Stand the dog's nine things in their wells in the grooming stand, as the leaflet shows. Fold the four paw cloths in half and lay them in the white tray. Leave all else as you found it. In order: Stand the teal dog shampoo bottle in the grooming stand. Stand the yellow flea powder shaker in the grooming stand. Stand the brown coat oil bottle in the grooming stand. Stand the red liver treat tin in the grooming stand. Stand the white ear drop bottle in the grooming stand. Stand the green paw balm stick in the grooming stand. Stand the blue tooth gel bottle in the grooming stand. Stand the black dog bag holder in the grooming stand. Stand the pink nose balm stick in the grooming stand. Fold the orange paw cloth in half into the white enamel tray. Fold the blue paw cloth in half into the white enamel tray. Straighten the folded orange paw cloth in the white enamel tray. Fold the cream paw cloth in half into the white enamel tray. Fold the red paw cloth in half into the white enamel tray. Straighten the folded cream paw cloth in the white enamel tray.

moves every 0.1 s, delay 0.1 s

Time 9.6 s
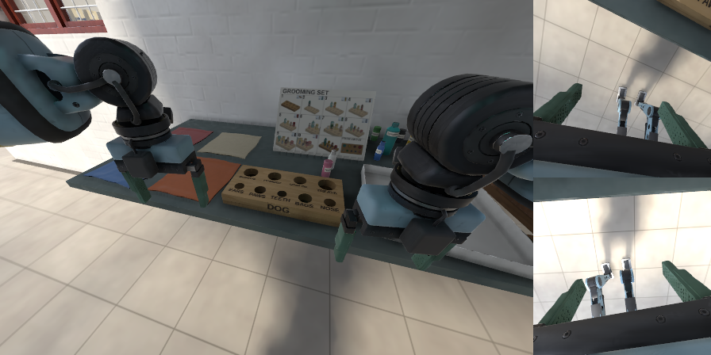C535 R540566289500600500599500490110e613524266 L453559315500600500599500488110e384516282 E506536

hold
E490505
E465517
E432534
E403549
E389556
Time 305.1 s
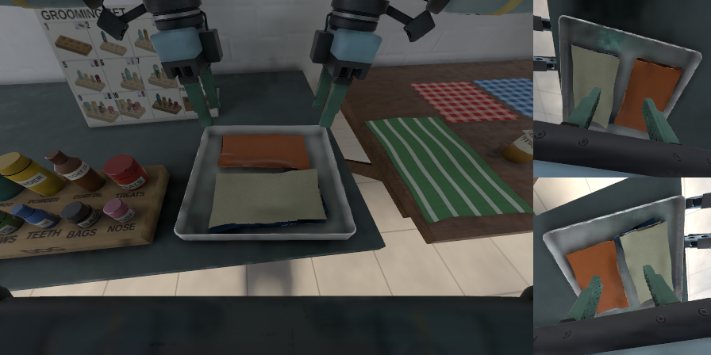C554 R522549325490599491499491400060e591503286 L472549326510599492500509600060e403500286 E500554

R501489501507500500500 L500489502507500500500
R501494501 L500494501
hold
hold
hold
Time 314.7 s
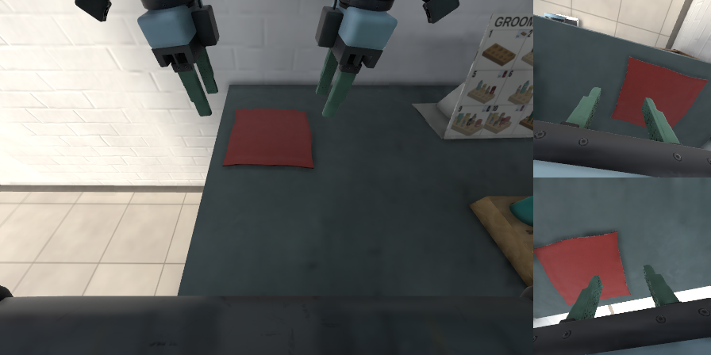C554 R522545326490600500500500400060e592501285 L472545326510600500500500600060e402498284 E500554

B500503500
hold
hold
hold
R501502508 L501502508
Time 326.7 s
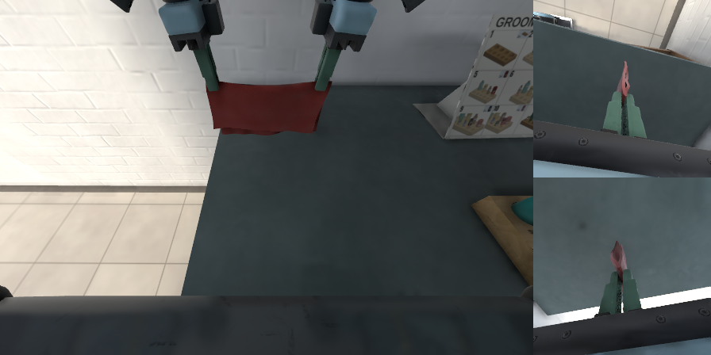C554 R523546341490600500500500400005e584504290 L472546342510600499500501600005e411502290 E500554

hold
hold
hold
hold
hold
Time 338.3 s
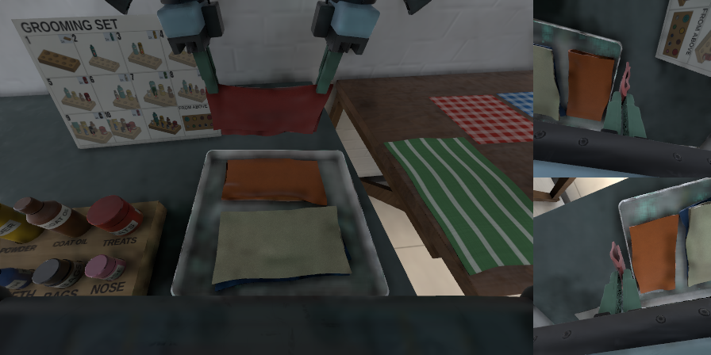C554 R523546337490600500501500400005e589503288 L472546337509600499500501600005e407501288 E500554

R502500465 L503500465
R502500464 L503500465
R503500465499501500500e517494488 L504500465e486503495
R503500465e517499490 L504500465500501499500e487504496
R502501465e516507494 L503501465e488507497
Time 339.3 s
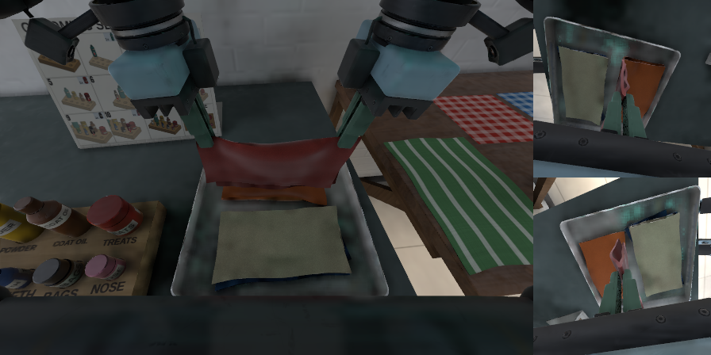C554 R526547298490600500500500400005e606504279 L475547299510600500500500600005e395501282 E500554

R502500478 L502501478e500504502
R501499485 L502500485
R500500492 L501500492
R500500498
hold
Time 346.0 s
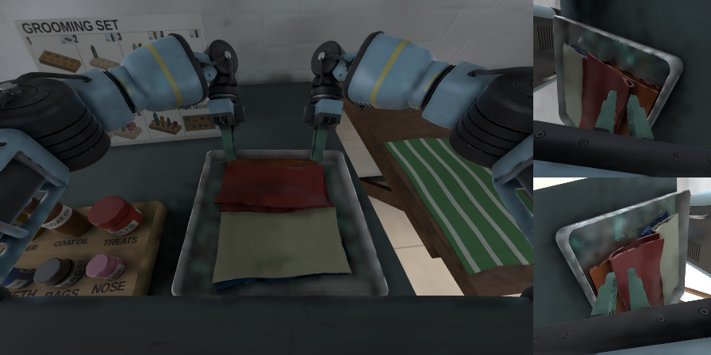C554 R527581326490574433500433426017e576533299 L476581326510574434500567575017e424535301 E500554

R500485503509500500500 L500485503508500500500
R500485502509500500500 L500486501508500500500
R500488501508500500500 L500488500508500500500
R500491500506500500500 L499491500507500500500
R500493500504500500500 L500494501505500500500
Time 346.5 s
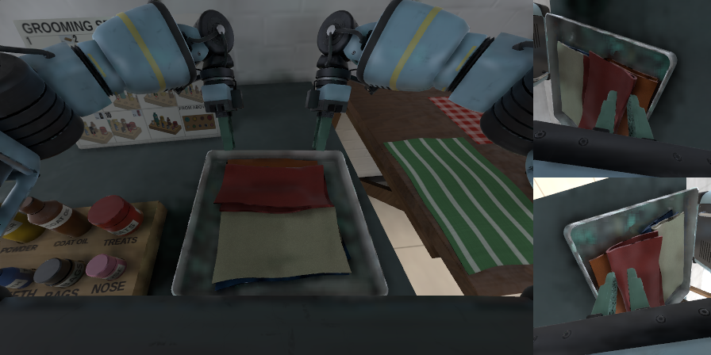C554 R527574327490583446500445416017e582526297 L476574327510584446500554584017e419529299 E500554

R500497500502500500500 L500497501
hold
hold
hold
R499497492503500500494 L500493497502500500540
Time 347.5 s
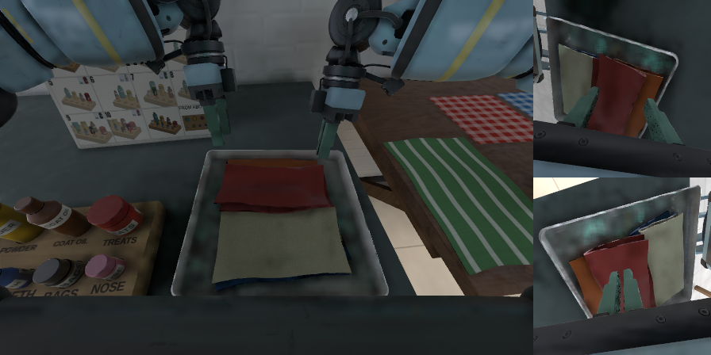C554 R525569312492592462500461408000e595517290 L474560321510592463500537593080e408517294 E500554

R495504461509500499500 L488472484511500499530
R495506461508500499500e512490490 L485473482510500499500
R495509461507500499500e509492492 L482475482510500500500
R495511461507500499500e506493494 L480477482510500501500
R495515463508499499500e501494497 L479478482510500500500
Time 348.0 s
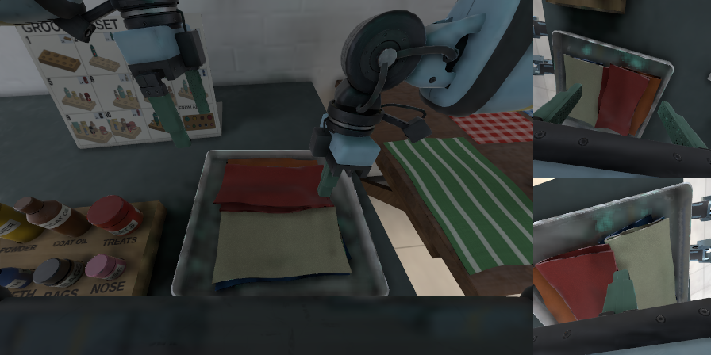C554 R523573290494597477499477403000e601513285 L466546311510598483500517599110e393508285 E500554

R495518466508499499500e497493499 L478478481509500500500
R496523473508498499500e493498503 L478480483508500500500
R497526481507497498500 L480484485507500500500
R498523489505498499500 L484489489505500500500
R499517494503498499500 L489492493503499500500
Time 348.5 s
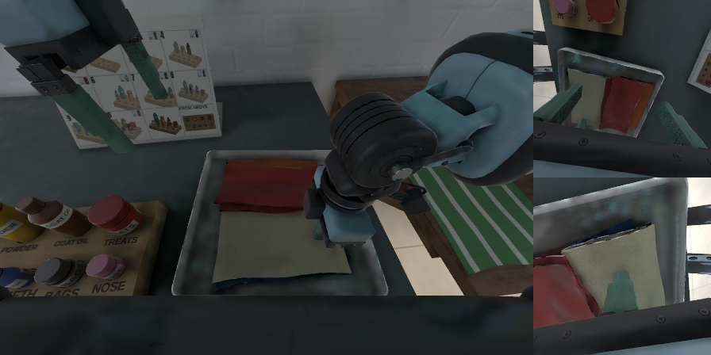C554 R521586277497600491502491400000e598513287 L454537303510599498500502600110e381505274 E500554

R500509497 L495496496
R500503499
L500500500
hold
hold
R500503500
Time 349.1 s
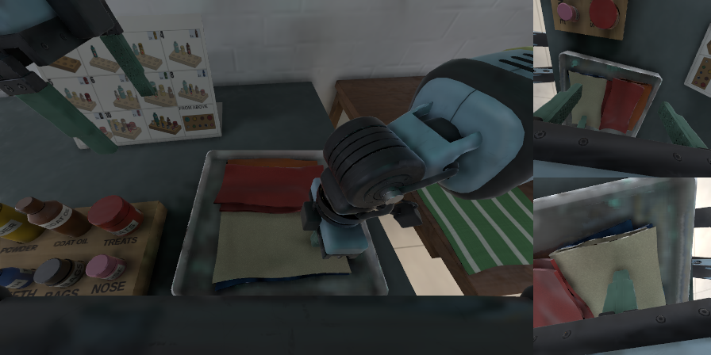C554 R521588276497600492503492400000e597513288 L453535302510599499499501600110e380505272 E500554

R500506500501500500500
R500506500
R500504500
R500504500
hold
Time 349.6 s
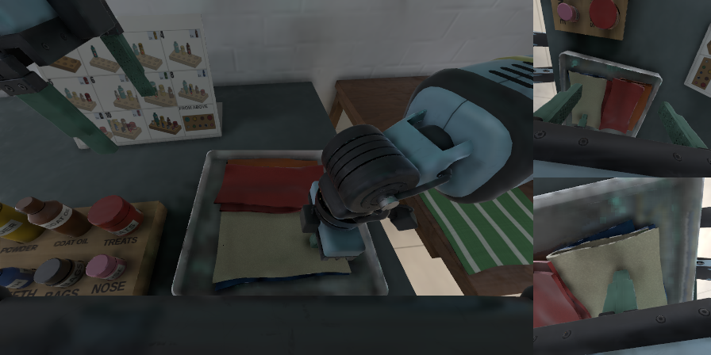C554 R521591276497600493503493400000e596515289 L453536302510599499499501600110e380505272 E500554

R500502500
R500502500
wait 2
R500502499
R500502497499501501500
R500502495499502501500
R500501493499503500500
R499501492499504500500
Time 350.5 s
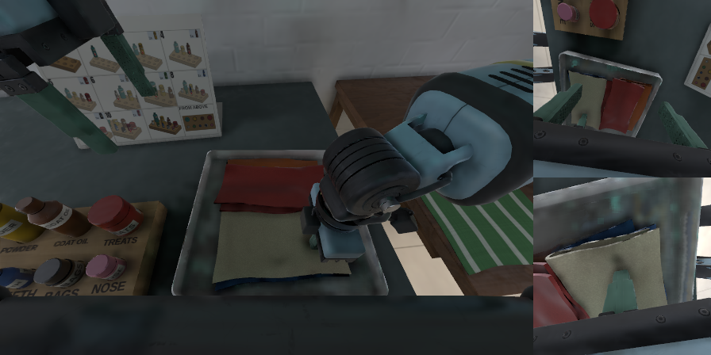C554 R521591275496600492501492400000e597515289 L453536302510599499499501600110e380505272 E500554

R499502493500503500500
R500502494500503500500
R500502494
R500502495500502500500
hold
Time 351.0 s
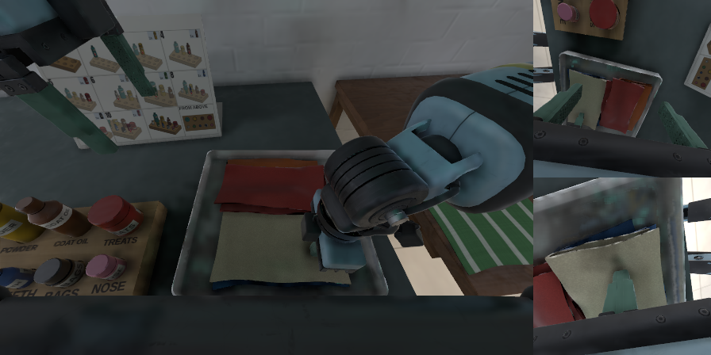C554 R521591272496600492496492400000e596515289 L453536302510599499499501600110e380505272 E500554

R501501498
hold
R500502499
hold
hold
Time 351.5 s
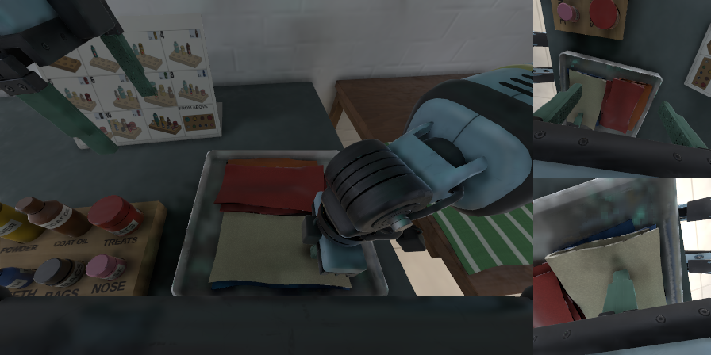C554 R521591271496600492495492400000e596515289 L453536302510599499499501600110e380505272 E500554

R500493499e500491497
R500482500499501499500
R502471501
R503466503500500500500
R503477503
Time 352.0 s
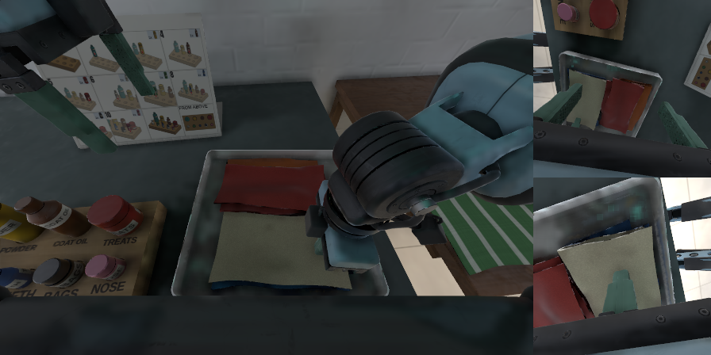C554 R521579272497600492494492401000e598508285 L453535302510599499499501600110e380505272 E500554

R501492501
hold
hold
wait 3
R501501501
hold
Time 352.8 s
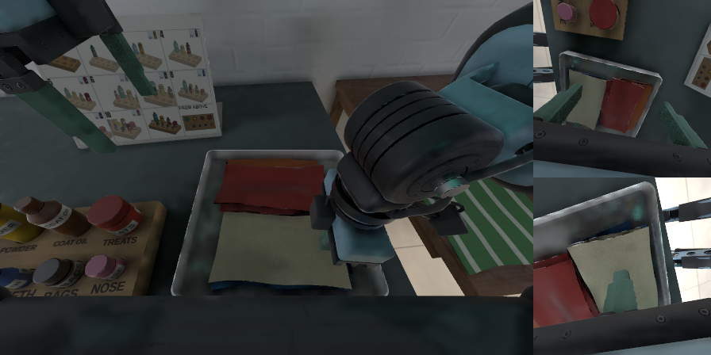C554 R522578272497600492494492400000e599507285 L453535302510599499499501600110e380505272 E500554

R500500500
hold
hold
R505483506501499501540
R511466513502498503540
R514462516503499503540e524501484
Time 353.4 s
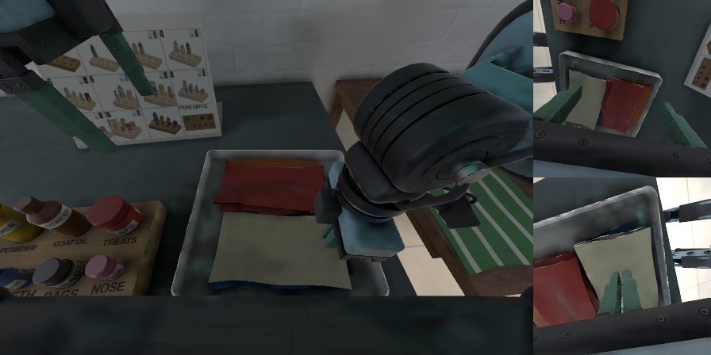C554 R524570275495600494496493400019e604506281 L453535302510599499499501600110e380505272 E500554

R515465517502499502540
R515467519501499501540
R514467520502499501540e512505492
R515468521502499501540e509507495
R516470523501499501533e508501493
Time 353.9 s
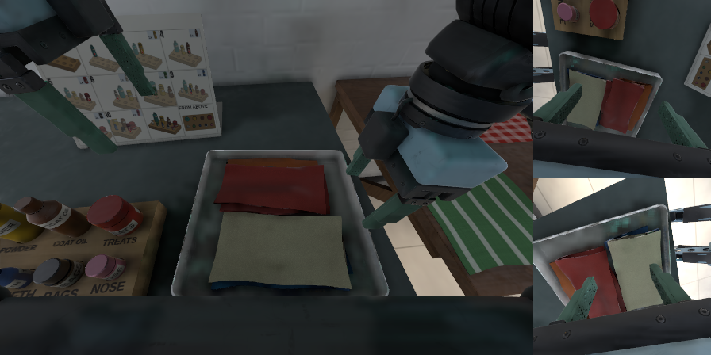C554 R532551285492600497498497400091e612508275 L453535302510599499499501600110e380505272 E500554

R517472525501499501500
R517474526502499501500
R516477525502499500500
R514480523501499500500
R511485518501499500500
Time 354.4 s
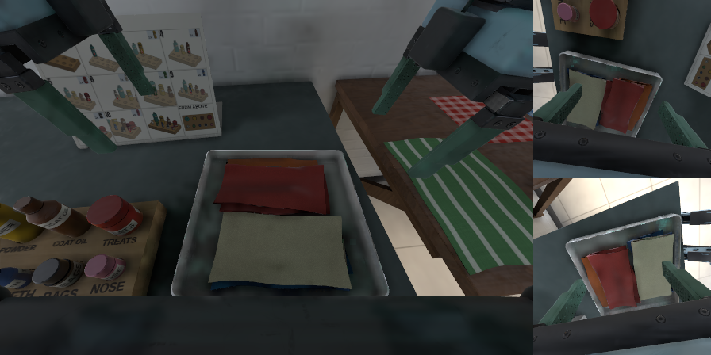C554 R541538299490599499500499400110e615507272 L453535302510599499499501600110e380505272 E500554

R508490513
R504495507
hold
hold
hold
E508500
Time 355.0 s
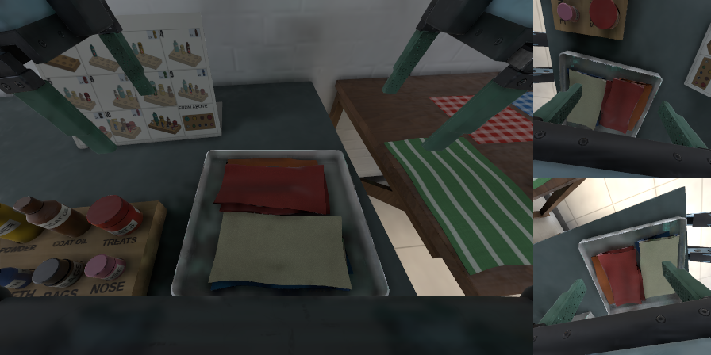C554 R543535302490600500500500400110e614507272 L453535302510599499499501600110e380505272 E500554

E530500
E563500
E596500
L500500500501500500500 E619500
E628500
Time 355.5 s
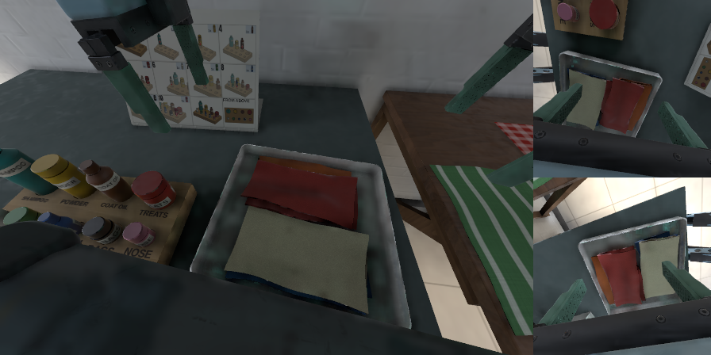C554 R564535282491600503466500406110e621507229 L479535313510599496534500594110e400505310 E520554

E620500
E597500
E563500
hold
hold
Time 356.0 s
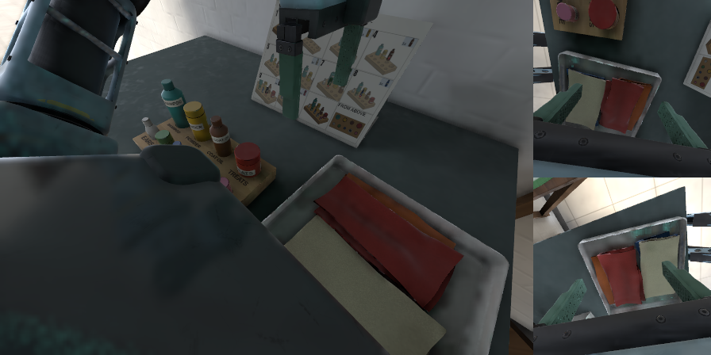C554 R578535245493600507426500433110e604507172 L518535312507599492574500567110e447505346 E548554

hold
hold
hold
hold
hold
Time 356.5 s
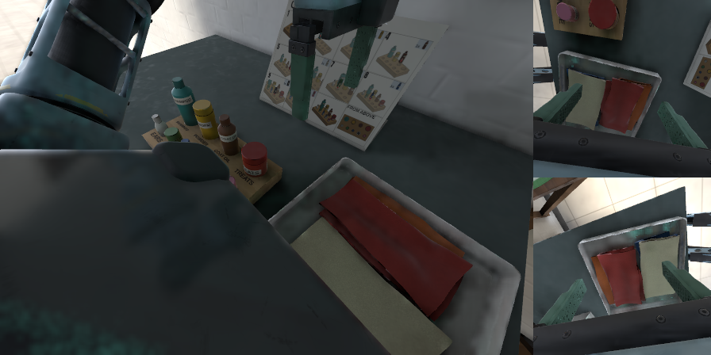C554 R579535244493600507425500434110e603507171 L519535311507599492575500566110e449505347 E549554

hold
hold
hold
hold
hold
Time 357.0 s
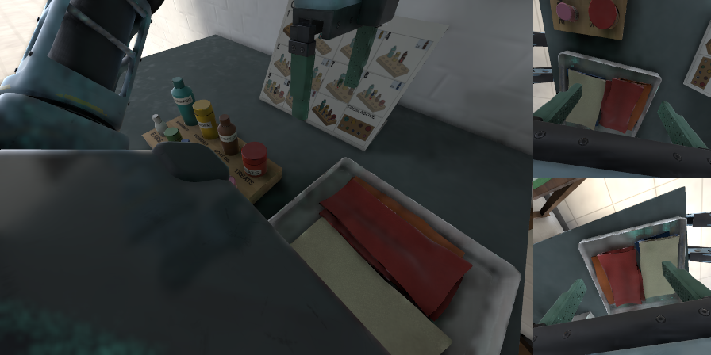C554 R579535244493600507425500434110e603507171 L519535311507599492575500566110e449505347 E549554

done
